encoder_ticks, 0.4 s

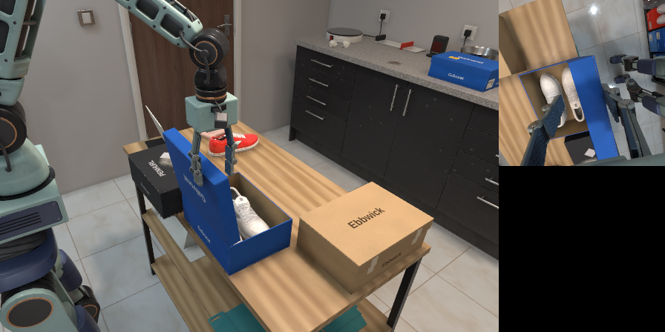R joints 5 20 -31 108 12 55 49, 412 -229 301, -1 0 -100, -100 1 1, 68. Torso joints 453. Base. Camera 81 -853 762, 48 70 -53, 83 -56 2
2103,2280,1694,3279,2187,2673,2610,68,453,0,0,2048

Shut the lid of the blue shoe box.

2069,2478,1733,3031,2202,2827,2722,68,453,0,0,2048
